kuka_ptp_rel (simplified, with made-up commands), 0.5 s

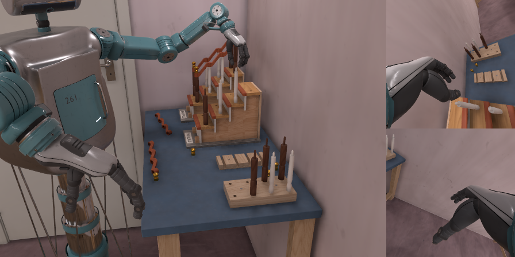R joints 63 57 -26 76 71 -82 -11, 548 -459 1258, 5 2 -100, 96 26 6, 96, tips 15 -12 123, 21 106 124, 4 106 125. L joints 57 59 -10 71 73 -94 -32, 496 516 1258, 3 1 -100, -90 43 -2, 31, tips 15 -24 124, 24 -70 125, 6 -70 125. Torso joints 472. Base. Camera 863 -806 1597, -36 83 -42, 92 38 -4

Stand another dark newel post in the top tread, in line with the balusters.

R: PTP_REL {A1 -0.02, A2 0.03, A3 0.01, A4 0.08, A5 0.01, A6 -0.01, A7 0.05}
L: PTP_REL {A1 -1.80, A2 -9.40, A3 -6.27, A4 12.47, A5 -11.97, A6 5.05, A7 23.36}
L: GRIP(31.5)
